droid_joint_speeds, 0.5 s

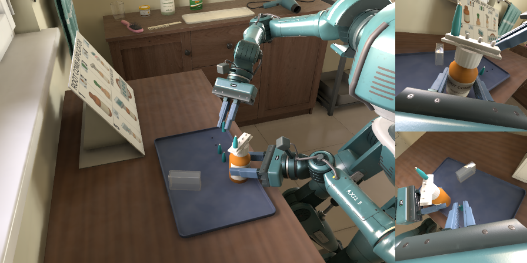R joints 66 51 -71 123 -115 57 18, 457 -80 115, 41 53 -74, 80 -61 0, 11. L joints 31 38 -74 124 -28 -51 -108, 439 14 51, 84 -48 -24, -50 -87 0, 52. Torso joints 318. Base. Camera 608 638 637, -9 -80 -59, -99 14 -4

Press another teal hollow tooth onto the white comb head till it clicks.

[0.28, -0.58, -0.01, 0.06, -0.24, 0.49, 0.72, 1.00, 0.00, 0.00, 0.00, 0.00, 0.00, 0.00, 0.00, 0.57, 0.000, 0.000, 0.000, 0.000]
